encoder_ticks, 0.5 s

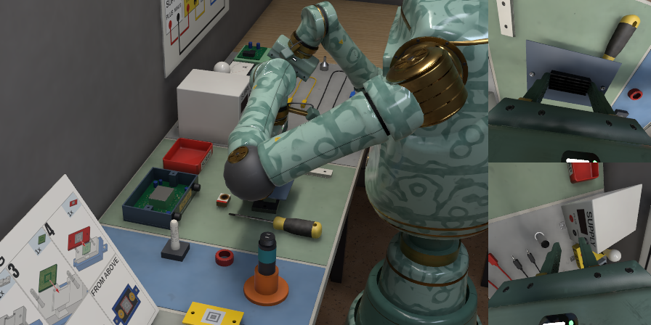R joints 13 15 -7 138 132 147 48, 416 -244 144, 50 0 -87, 87 -2 50, 35. L joints 63 19 -79 113 105 -125 -48, 352 33 89, 0 0 -100, 0 100 0, 71. Torso joints 359. Base. Camera 55 1294 900, 23 -82 -52, -96 -27 1
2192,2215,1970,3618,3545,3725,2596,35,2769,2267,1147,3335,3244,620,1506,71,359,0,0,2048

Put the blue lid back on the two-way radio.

2190,2213,1971,3617,3546,3722,2597,35,2773,2295,1267,3125,3219,644,1213,61,360,0,0,2048
